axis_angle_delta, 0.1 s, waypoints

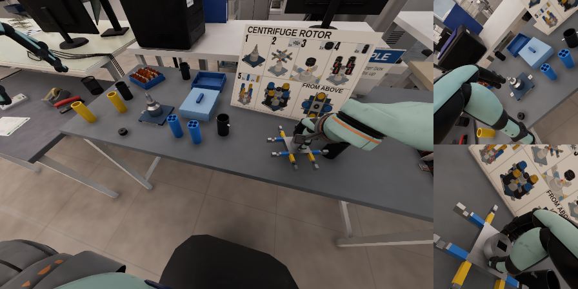R 500 -132 75, 0 0 -100, 99 11 0, 32, tips 12 16 104, 19 62 105, 4 61 105. L 319 388 324, 0 0 -100, -100 0 0, 81, tips 13 10 103, 18 -89 104, 3 -90 105. Base. Camera 178 23 439, 56 20 -80, 26 -96 -5

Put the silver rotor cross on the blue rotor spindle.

right position: 0.1 0.1 2.2; rotation: -0.02 0.02 -1.00 4.5; gripper: 1.8; thumb: 0.3 2.8 -0.9; index: -0.2 -1.9 -0.5; middle: 0.0 -1.0 -0.3
left position: -0.1 0.0 0.0; rotation: 0.22 -0.97 0.10 0.1
